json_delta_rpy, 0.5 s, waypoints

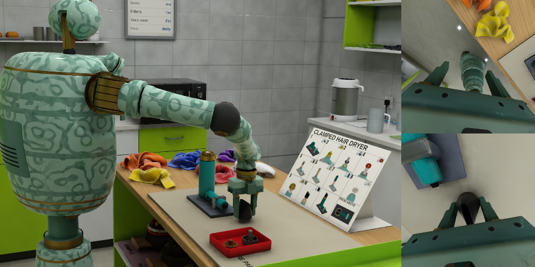R 469 -369 42, 0 0 -100, 94 -35 0, 51. L 376 270 287, -1 0 -100, 26 -96 0, 86. Base. Camera -750 -1437 647, 67 71 -21, 73 -68 3

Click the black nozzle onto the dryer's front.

{"right": {"position": {"x": 5.9, "y": 42.3, "z": 135.4}, "rotation": {"roll": 0.0, "pitch": 0.1, "yaw": 0.0}, "grip": 0.35}, "left": {"position": {"x": -0.1, "y": 0.0, "z": 0.1}}}
